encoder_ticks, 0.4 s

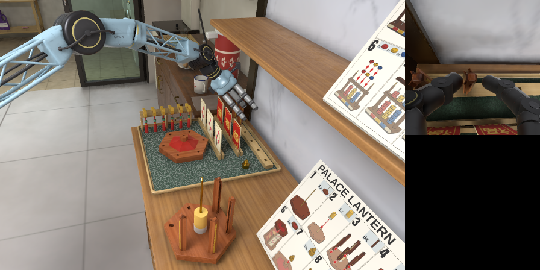R joints -6 65 -16 51 -20 32 137, 1114 -120 928, 55 -38 -74, -52 -85 5, 27, tips 0 -26 175, 30 124 157, 0 24 178, -30 125 157. Torso joints 470. Base. Camera 174 -806 1533, 59 57 -57, 71 -70 3
1985,2783,1871,2634,1823,2410,3610,27,0,-26,175,30,124,157,0,24,178,-30,125,157,470,0,0,2048

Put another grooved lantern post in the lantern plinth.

1987,2788,1872,2626,1824,2412,3609,0,0,-10,171,30,120,161,0,1,171,-30,120,161,470,0,0,2048
